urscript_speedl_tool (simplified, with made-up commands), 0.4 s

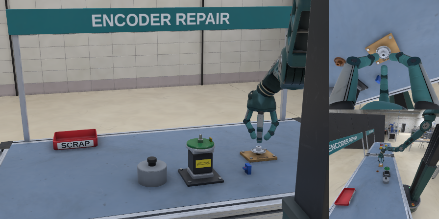R 313 402 1165, 0 100 -1, 68 0 -73, 29, tips 0 -22 152, 20 11 152, -20 11 152. Base. Camera 476, 0 25 97, 100 1 0

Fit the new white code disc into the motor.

speedl(in_tool([0.002, 0.000, 0.013, 0.00, 0.00, 0.00]), a=5)
rq_move(205)
set_thumb([0.000, 0.000, 0.000])
set_index([0.000, 0.000, 0.000])
set_middle([0.000, 0.000, 0.000])
set_base([0.000, 0.000, 0.000])
